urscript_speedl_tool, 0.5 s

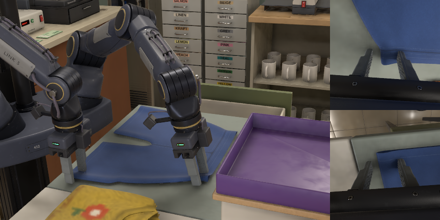R -237 582 981, 1 100 2, 38 -3 92, 45. L 56 581 949, 20 98 -5, 38 -3 92, 44. Base. Camera 760, -2 40 92, 100 4 0

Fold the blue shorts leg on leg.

speedl(in_tool([0.001, 0.000, 0.012, 0.00, 0.00, 0.00]), a=5) # right
rq_move(151) # right
speedl(in_tool([0.000, 0.001, 0.014, 0.00, 0.00, 0.00]), a=5) # left
rq_move(154) # left
set_base([0.000, 0.000, 0.000])
